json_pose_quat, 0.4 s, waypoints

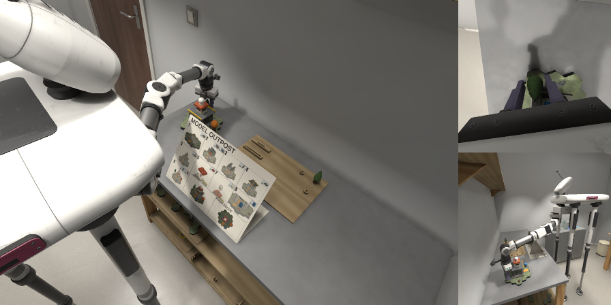R 826 409 57, 8 3 -100, 40 -92 1, 40. Base. Camera 105 -461 931, 49 46 -74, 74 -67 7
{"arm": {"position": [0.826, 0.409, 0.057], "rotation": [0.004, -0.978, -0.202, -0.043], "gripper": 0.040}, "base": [0.000, 0.000, 0.000]}

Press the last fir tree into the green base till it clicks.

{"arm": {"position": [0.823, 0.405, 0.118], "rotation": [0.002, -0.978, -0.202, -0.044]}}
